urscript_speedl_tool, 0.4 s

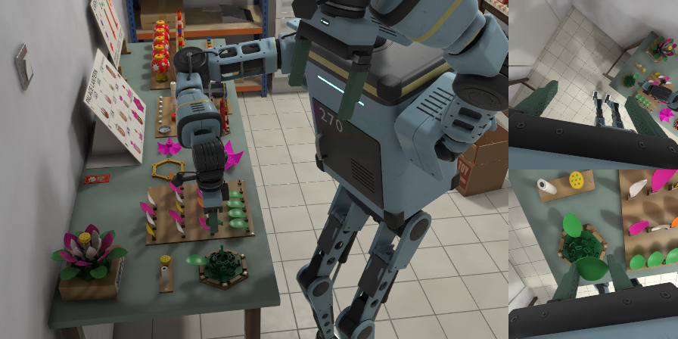R -110 947 1069, 1 100 -2, -15 2 99, 44. L 96 374 705, -18 98 -11, -52 0 85, 110. Base. Camera 1084, 0 59 81, 100 0 0

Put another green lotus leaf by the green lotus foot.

speedl(in_tool([0.067, -0.229, 0.074, 0.01, -0.01, -0.57]), a=5) # right
rq_move(175) # right
speedl(in_tool([0.000, 0.000, 0.000, 0.00, 0.00, 0.00]), a=5) # left
rq_move(0) # left
set_base([0.000, 0.000, 0.000])
